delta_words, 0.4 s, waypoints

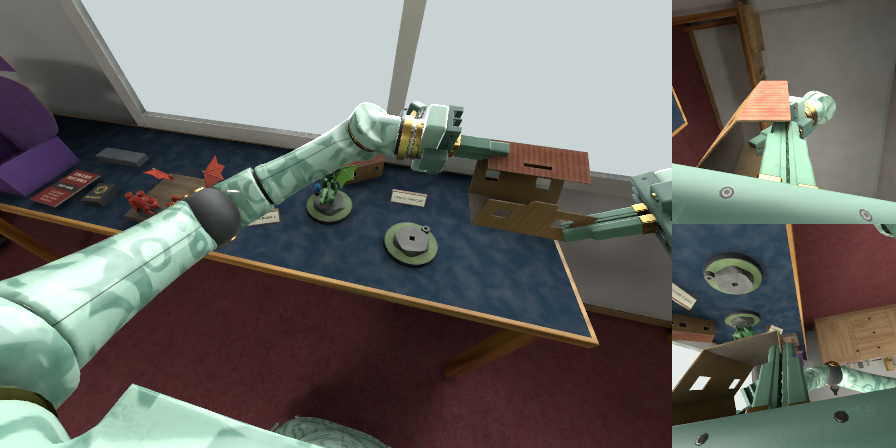R 346 283 225, -73 65 22, -25 4 -97, 1. L 253 224 337, 97 1 -25, -8 -94 -34, 0. Base. Camera 548, 0 77 64, 100 0 0

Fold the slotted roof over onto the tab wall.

R right 4 down 1 away 24 tipaway 0 close 1 L left 7 up 6 near 28 tipaway 1 ccw 1 tipright 1 close 1 B500500500
